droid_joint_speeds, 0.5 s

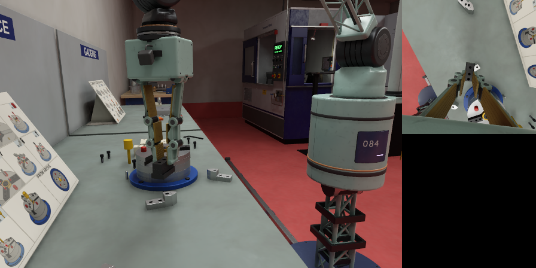R joints 65 46 95 1 39 -37, 385 -747 134, 1 1 -100, -49 -87 -1, 22. Torso joints 219. Camera 977 -755 307, -96 15 -22, 15 99 -1

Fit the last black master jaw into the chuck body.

[0.22, 0.02, -0.09, 0.00, 0.07, -0.21, 0.93, 0.000]
